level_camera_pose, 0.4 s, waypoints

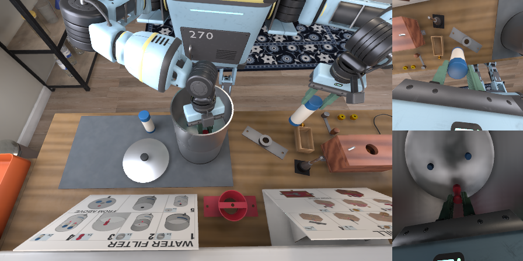R 31 541 267, 7 97 -21, 96 -1 29, 20. L 364 453 326, 0 100 0, -94 0 35, 42. Base. Camera 750, 0 89 45, 100 0 0
R508635317507597479596499529020 L591613332500600500406500535042 B500500500

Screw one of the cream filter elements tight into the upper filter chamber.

R508635317505598479596501529056 L591613332500600500406500535032
